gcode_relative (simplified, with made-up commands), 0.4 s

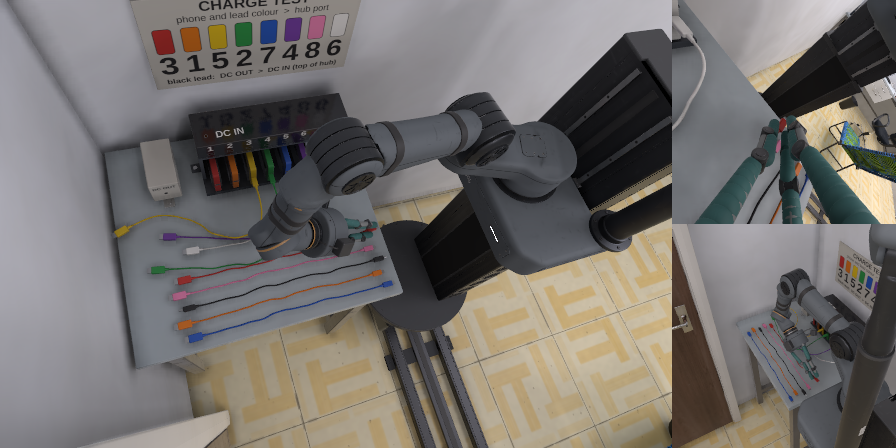R 344 -22 61, -80 -10 -59, -58 -8 81, 15. Base. Camera 678 267 960, -27 -32 -91, -94 30 17

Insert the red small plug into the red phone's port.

G91 G1 X57.0 Y-16.4 Z21.7 A0.1 B0.0 C15.7 S0.0
